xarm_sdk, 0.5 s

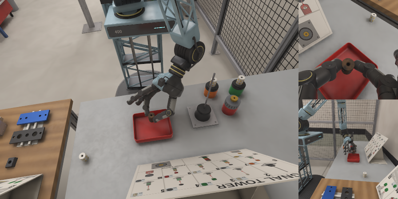R 591 95 100, 54 -54 -64, -66 -74 7, 20, tips 0 -23 176, 30 99 175, 0 20 178, -30 94 176. Camera 941 136 664, -60 -8 -80, 1 100 -10
arm.set_servo_cartesian([591.1, 95.4, 99.7, 173.6, -49.7, -36.9])
arm.set_gripper_position(110)
arm.move_thumb(0.0, -23.4, 175.7)
arm.move_index(30.3, 99.4, 174.9)
arm.move_middle(0.0, 19.6, 178.2)
arm.move_ring(-30.3, 94.3, 175.8)

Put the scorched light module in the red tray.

arm.set_servo_cartesian([594.3, 91.8, 41.7, 173.5, -49.7, -36.8])
arm.set_gripper_position(27)
arm.move_thumb(0.0, -14.0, 172.7)
arm.move_index(30.3, 99.2, 175.0)
arm.move_middle(0.0, 3.8, 172.3)
